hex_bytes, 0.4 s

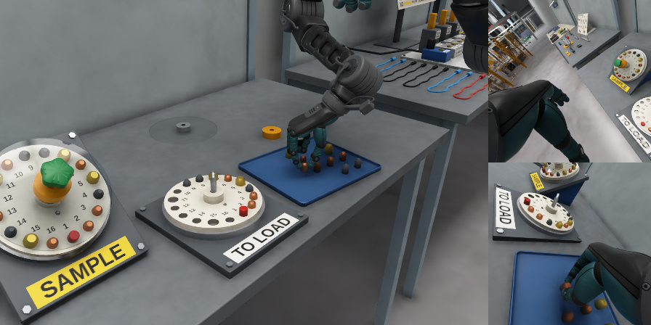R 139 466 884, 0 100 1, -100 0 -3, 4, tips 15 32 124, 16 57 126, 6 44 71, -10 40 63. L 157 71 589, 0 100 0, 68 0 73, 96, tips 15 12 123, 21 -106 124, 4 -106 125, -13 -107 122. Base. Camera 507, 1 47 88, 100 -1 0

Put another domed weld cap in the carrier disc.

92EAD660080280675DFFF8008008008008008008018027DB80080D7D2800800800800800800000800800800800800800800800800800800800800800800
